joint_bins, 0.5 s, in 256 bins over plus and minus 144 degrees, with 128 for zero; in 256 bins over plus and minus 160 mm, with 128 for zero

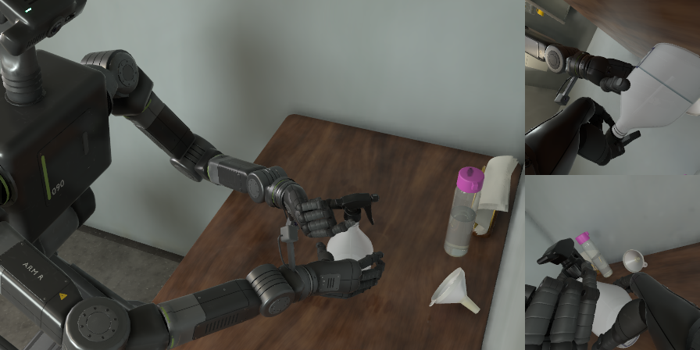R joints 78 14 -89 68 -100 7 -112, 624 146 66, -10 92 -39, 99 11 0, 96, tips 15 -12 123, 21 106 124, 4 106 125, -13 107 122, -28 104 102. L joints 25 24 -22 107 42 -7 -115, 620 149 164, 93 14 34, -16 99 4, 15, tips 14 -26 124, 15 -68 125, 6 -45 63, -10 -43 56, -22 -41 51. Torso joints 187. Camera 864 -711 990, -34 69 -63, 91 41 -4

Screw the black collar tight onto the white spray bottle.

128 128 128 128 128 128 128 255 128 128 128 128 128 128 128 128 128 128 128 128 128 128 128 128 129 127 127 128 130 128 1 128 128 128 128 128 128 128 128 128 128 128 128 128 128 128 128
